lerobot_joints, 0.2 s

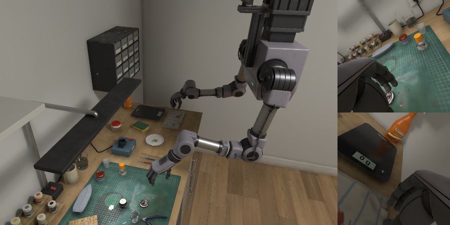R joints -8 25 94 0 -57 33, 422 -482 46, -7 -10 -99, 90 -43 -2, 23, tips 15 28 124, 22 66 126, 5 66 126, -12 66 122, -32 68 110. L joints 3 2 102 -5 -68 11, 499 300 103, 0 0 -100, -98 -18 0, 55, tips 15 -11 124, 24 -82 125, 5 -82 126, -14 -82 122, -36 -83 109. Torso joints 700. Base. Camera 461 1143 960, 1 -86 -51, -100 -3 4
{"right_j1.pos": -8.3, "right_j2.pos": 25.3, "right_j3.pos": 94.0, "right_j4.pos": 0.0, "right_j5.pos": -57.0, "right_j6.pos": 33.1, "right_grip.pos": 24, "right_thumb_x.pos": 15.2, "right_thumb_y.pos": 27.5, "right_thumb_z.pos": 124.2, "right_index_x.pos": 22.1, "right_index_y.pos": 65.7, "right_index_z.pos": 125.6, "right_middle_x.pos": 5.0, "right_middle_y.pos": 65.6, "right_middle_z.pos": 125.6, "right_ring_x.pos": -12.5, "right_ring_y.pos": 66.0, "right_ring_z.pos": 121.5, "right_little_x.pos": -32.4, "right_little_y.pos": 67.5, "right_little_z.pos": 109.7, "left_j1.pos": 3.1, "left_j2.pos": 2.1, "left_j3.pos": 101.9, "left_j4.pos": -4.5, "left_j5.pos": -68.4, "left_j6.pos": 11.0, "left_grip.pos": 58, "left_thumb_x.pos": 14.7, "left_thumb_y.pos": -11.4, "left_thumb_z.pos": 124.4, "left_index_x.pos": 23.6, "left_index_y.pos": -81.6, "left_index_z.pos": 125.2, "left_middle_x.pos": 5.0, "left_middle_y.pos": -81.9, "left_middle_z.pos": 125.6, "left_ring_x.pos": -13.9, "left_ring_y.pos": -82.0, "left_ring_z.pos": 121.8, "left_little_x.pos": -35.5, "left_little_y.pos": -82.6, "left_little_z.pos": 109.1, "t1.pos": 699.6, "forward.pos": 0.0, "left.pos": 0.0, "turn_left.pos": 0.0}

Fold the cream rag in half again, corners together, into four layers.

{"right_j1.pos": -8.2, "right_j2.pos": 25.0, "right_j3.pos": 93.1, "right_j4.pos": -2.4, "right_j5.pos": -57.0, "right_j6.pos": 35.4, "right_grip.pos": 25, "right_thumb_x.pos": 15.3, "right_thumb_y.pos": 28.0, "right_thumb_z.pos": 124.2, "right_index_x.pos": 22.0, "right_index_y.pos": 65.1, "right_index_z.pos": 125.6, "right_middle_x.pos": 5.0, "right_middle_y.pos": 66.3, "right_middle_z.pos": 125.7, "right_ring_x.pos": -12.6, "right_ring_y.pos": 66.0, "right_ring_z.pos": 121.6, "right_little_x.pos": -32.3, "right_little_y.pos": 68.2, "right_little_z.pos": 109.6, "left_j1.pos": 3.1, "left_j2.pos": 2.1, "left_j3.pos": 101.9, "left_j4.pos": -4.6, "left_j5.pos": -68.4, "left_j6.pos": 11.0, "left_grip.pos": 58, "left_thumb_x.pos": 14.8, "left_thumb_y.pos": -12.0, "left_thumb_z.pos": 124.4, "left_index_x.pos": 23.7, "left_index_y.pos": -81.0, "left_index_z.pos": 125.2, "left_middle_x.pos": 5.0, "left_middle_y.pos": -82.0, "left_middle_z.pos": 125.6, "left_ring_x.pos": -14.0, "left_ring_y.pos": -81.3, "left_ring_z.pos": 121.8, "left_little_x.pos": -35.7, "left_little_y.pos": -82.8, "left_little_z.pos": 109.1, "t1.pos": 699.6, "forward.pos": -0.1, "left.pos": -0.2, "turn_left.pos": 0.0}
